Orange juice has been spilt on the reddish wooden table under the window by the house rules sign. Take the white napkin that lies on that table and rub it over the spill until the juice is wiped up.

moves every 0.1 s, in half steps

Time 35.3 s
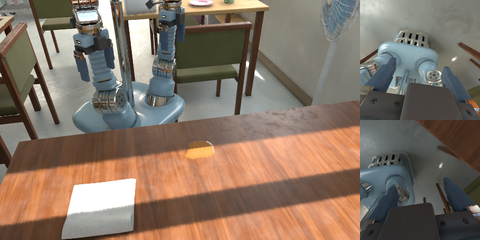C536 R435600452500600500444500417094e413578520 L492600510500600500444500417094e487580580

R500496502500500500490 L500498502
R503498488498504500500
R507502465495508497500
R514506433491514494500
R520506408488520491500
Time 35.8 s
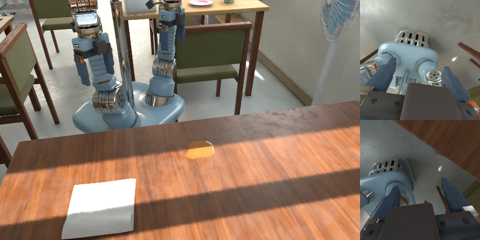C536 R437601443502600496439499421084e413577515 L492600510500600500444500417094e487580580

R524510393486524490500
R525512389486526490500
R526512387486526490500
R523512388484526490500 L499496504
R524514386484526490500
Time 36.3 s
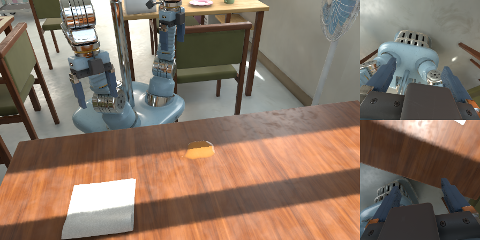C536 R443605416508598484423496437084e411580494 L492600510500600500444500417094e487580580

R525516389484526490500
R526518387484526490500
R525520389484526490500
R525520391484524490500
R525522391484524490500
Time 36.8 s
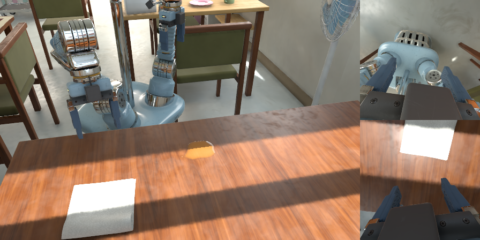C536 R448610388511595471411497455084e410590470 L492600510500600500444500417094e487580580

R523526390483526492500
R523530390483526492500
R523530399485524492500
R519528414487520493500
R514524433489516493500
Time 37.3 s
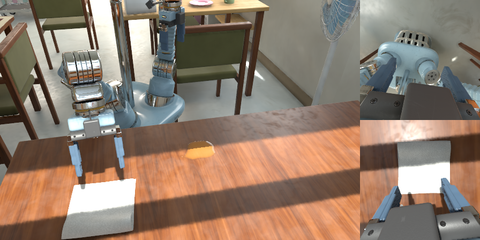C536 R454618364510591459404499474084e420603453 L492600510500600500444500417094e487580580

R510518451491512496500
R505508470492508498500
R503500488496504499500
hold
hold
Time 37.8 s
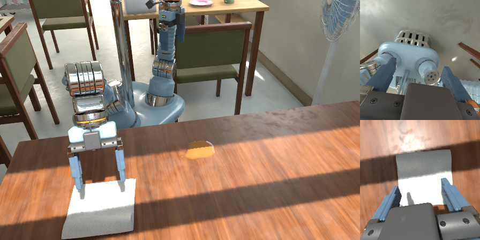C536 R455621358510589456402500478084e424607449 L492600510500600500444500417094e487580580

hold
R500496502
R500500500
R501512488498500500500
R499526477496500499500
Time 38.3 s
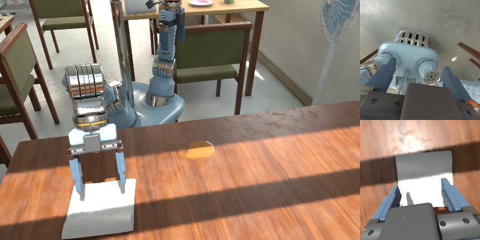C536 R455623356510589455402500478084e424608449 L492600510500600500444500417094e487580580

R499538471496500499500
R500542475496500499500
R502540484496500499500
R499530494
R498518500
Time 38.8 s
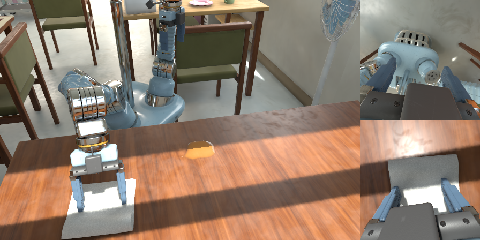C536 R455633352510588453402500478084e419609448 L492600510500600500444500417094e487580580

R500508502
R500504502
R500504502500500500490
R500504502500500500490
R498504501500500500490
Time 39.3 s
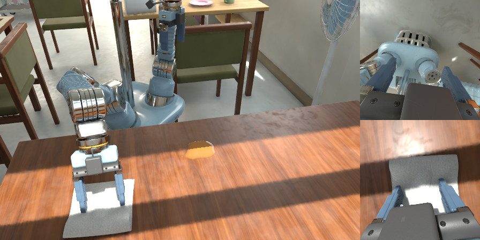C536 R455633352511587452402501479070e418608449 L492600510500600500444500417094e487580580

R498504501500500502490
R498504501500500502490
R500504502501500502490
R500504502502500500490
R500504500502500500490
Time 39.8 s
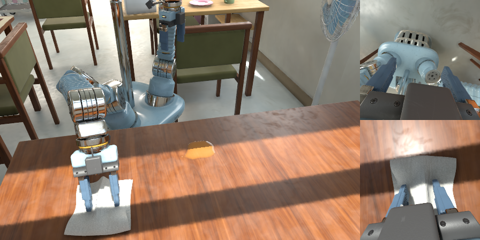C536 R455633352511587452402501479046e417608449 L492600510500600500444500417094e487580580

R500504500500500502490
R500504500500500502490
R500502502500500500490
R500504502502500500490
R500504502502500500490
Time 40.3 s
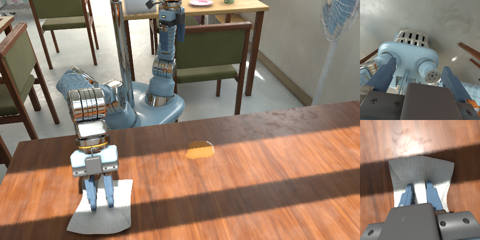C536 R455633352511587452402500479022e417608449 L492600510500600500444500417094e487580580

R501504502502500500490
R500502500500500500490
R500504500500498500490
R500506500502500500492
R498506501502500500493
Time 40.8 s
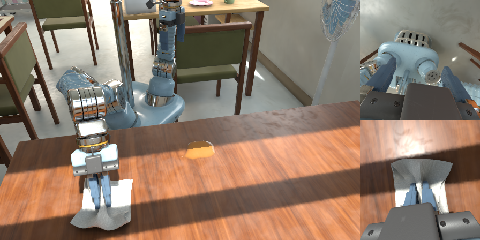C536 R455632352511587452402501479011e417608449 L492600510500600500444500417094e487580580

R498506500501500502494
R496506499501500502495
hold
hold
hold
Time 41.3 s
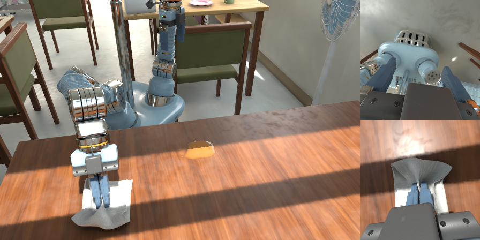C536 R455633352511587452402501479007e418608449 L492600510500600500444500417094e487580580

hold
R504478507
R513458514
R534434529498494500500
R551426545498488500500
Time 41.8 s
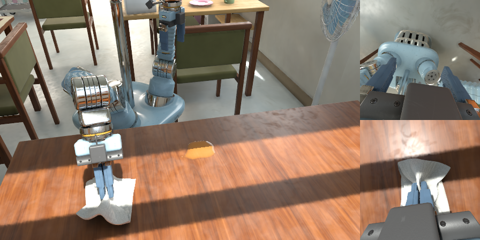C536 R459625355512587452403500476007e422608449 L492600510500600500444500417094e487580580

R568428560496484499500
R576442566496482499500
R582458569496482499500
R585468572497482497500
R587478575497482497500
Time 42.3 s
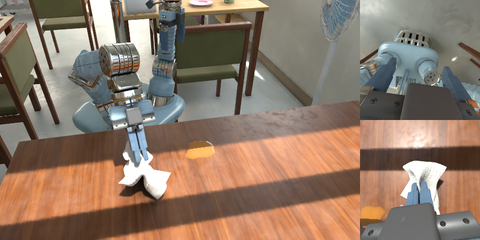C536 R479614371520585452407500462007e425600456 L492600510500600500444500417094e487580580

R587484575497480497500
R587492575498480500500e502486517
R587496575498482500500e505490514
R587500575497482497500e507492512
R587502575497482497500e511492513
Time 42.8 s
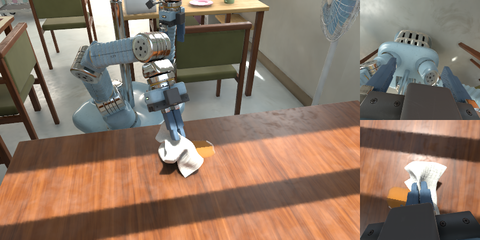C536 R500613389528584453414500448007e426596462 L492600510500600500444500417094e487580580

R587506575497480497500
R587508575496480499500
R585514574498482500500
R583516574499482498500
R568514560499488498500
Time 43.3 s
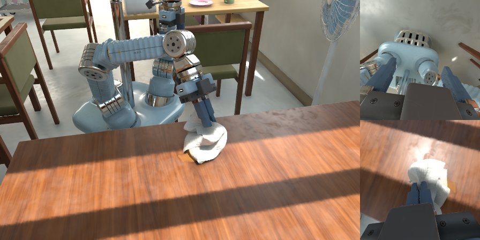C536 R521617407536582456423500436007e431595464 L492600510500600500444500417094e487580580

R549510545
R527504525
hold
R500496502
hold
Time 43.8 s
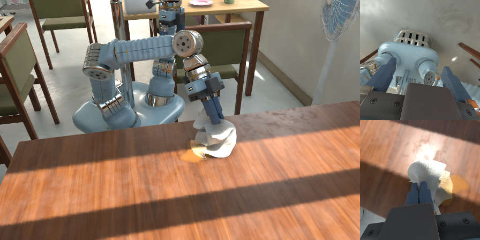C536 R526618411537582456424500435007e434595464 L492600510500600500444500417094e487580580

hold
hold
hold
R499492504
hold
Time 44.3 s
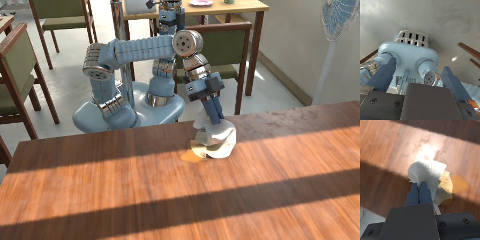C536 R526618411537582457424500435007e434595464 L492600510500600500444500417094e487580580

hold
hold
hold
hold
hold
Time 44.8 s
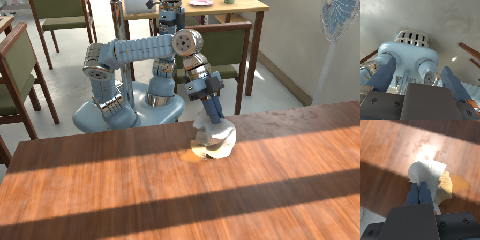C536 R526618411537582457424500435007e434595464 L492600510500600500444500417094e487580580

hold
R496500501
R481516493
R468532486
R459544482500498500500
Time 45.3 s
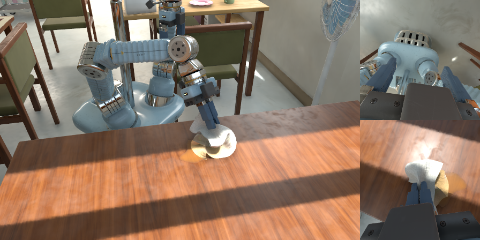C536 R522622409537582456424500435007e430594465 L492600510500600500444500417094e487580580

R459546482
R459546482
R462538480500500498500
R463516476
R469502466
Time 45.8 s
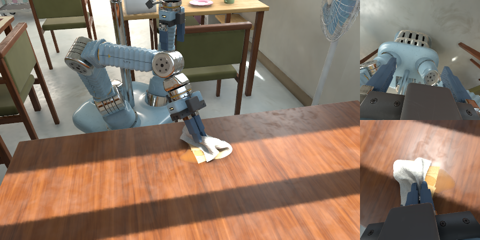C536 R513629404539581457424501434007e421591468 L492600510500600500444500417094e487580580

R494498449
R522500446
R554504464
R572502493498500501500
R572498534
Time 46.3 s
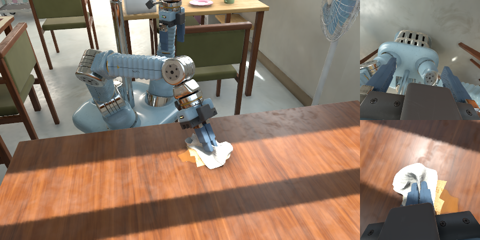C536 R522630396538582457425501434007e430598460 L492600510500600500444500417094e487580580

R548496563
R513496579
R479498577
R448498561
R427498538
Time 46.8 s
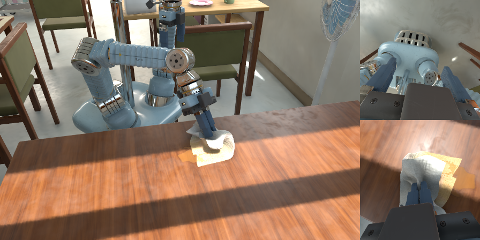C536 R520630412538581456424500434007e425591468 L492600510500600500444500417094e487580580

R418498507
R423500477
R441500446
R464500429
R497500419
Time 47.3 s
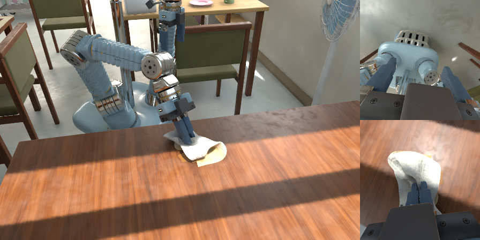C536 R506631403538582457425500434007e416588474 L492600510500600500444500417094e487580580

R527502424
R557502442
R574500469
R584498502
R579498532
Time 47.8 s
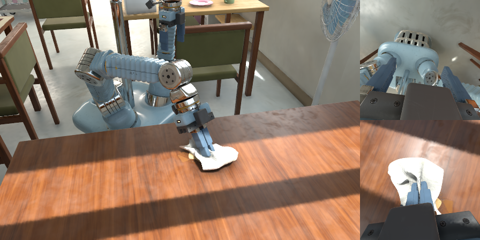C536 R520631394538582457425500434007e429597460 L492600510500600500444500417094e487580580

R561498560
R535500576
R502498585
R469498577
R439498557
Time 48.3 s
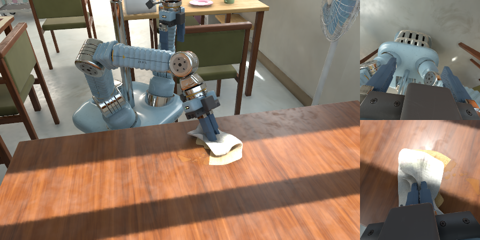C536 R522632411538581456424500435007e428592467 L492600510500600500444500417094e487580580

R424498533
R419500501
R425500469
R444500441
R469500424
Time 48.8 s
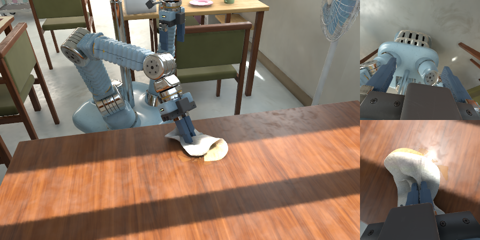C536 R506632406538582457425500434007e417587476 L492600510500600500444500417094e487580580

R505500421
R534500428
R563502445
R577502472
R585502506
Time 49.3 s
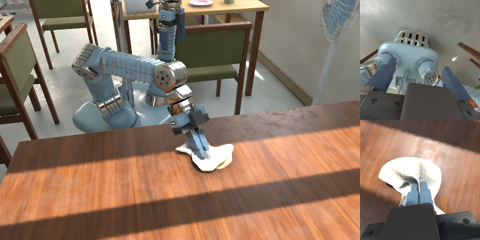C536 R517633393538582457424500434007e427595463 L492600510500600500444500417094e487580580

R577500537
R550500564
R516500576
R475500568
R450500543
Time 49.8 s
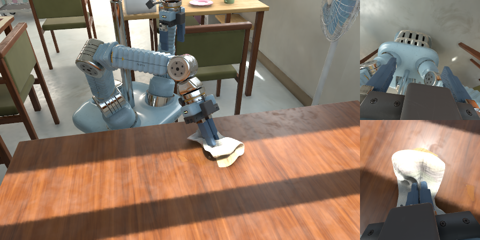C536 R521633406538581456424500435007e429592467 L492600510500600500444500417094e487580580

R449498506
R459500475502502500500
R457500458502506500500
R446500450500512500500
R432500442500516502500
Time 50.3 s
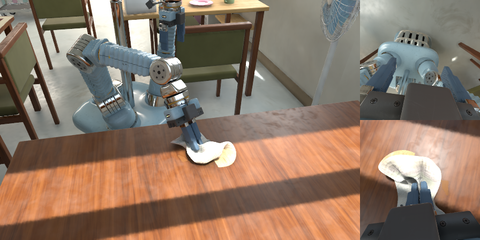C536 R510633399536581455421501438007e422590470 L492600510500600500444500417094e487580580

R423500436500520502500
R418500430500520502500
R417500428500522502500
R418500430500522500500
R416502430500522500500
